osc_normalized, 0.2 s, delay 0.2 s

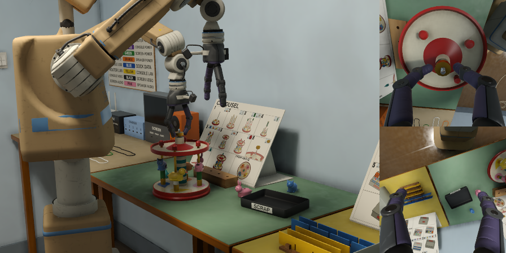R 389 -128 1160, 0 0 -100, 0 100 0, 126, tips 0 -74 146, 0 74 147. L 378 265 996, 0 0 -100, -87 -50 0, 36, tips 0 27 146, 0 -26 147. Base. Camera -28 -1507 1356, 24 95 -18, 97 -25 -3

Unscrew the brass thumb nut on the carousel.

[0.000, 0.000, 0.000, 0.000, 0.000, 0.000, -1.00, 0.000, 0.000, 0.000, 0.000, 0.000, 0.000, 0.000, 0.000, 0.000, 0.000, 0.000, 0.000, 0.84, 0.000, -0.027, 0.000, 0.000, 0.023, 0.000, 0.000, 0.000, 0.000]
